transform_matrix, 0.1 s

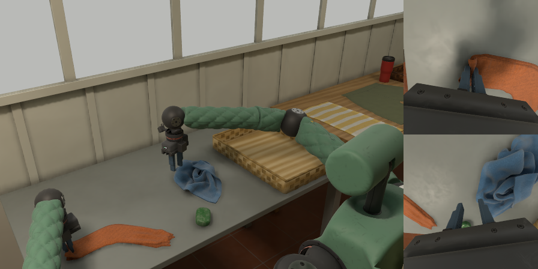R 801 114 134, -1 0 -100, 32 -95 0, 34. L 739 591 16, 1 -11 -99, 7 -99 11, 6. Base. Camera -306 798 932, 72 -53 -46, -60 -80 -2
right matrix: 0.948 0.317 -0.007 0.801 0.317 -0.948 -0.003 0.114 -0.008 0.000 -1.000 0.134; gripper: 0.034
left matrix: 0.998 0.067 0.007 0.739 0.067 -0.992 -0.106 0.591 0.000 0.107 -0.994 0.016; gripper: 0.006
base: 0.000 0.000 0.000

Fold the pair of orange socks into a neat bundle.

right matrix: 0.921 0.390 0.001 0.807 0.390 -0.921 0.001 0.110 0.001 -0.001 -1.000 0.133
left matrix: 1.000 0.006 0.003 0.731 0.006 -0.997 -0.077 0.572 0.003 0.077 -0.997 0.046; gripper: 0.007
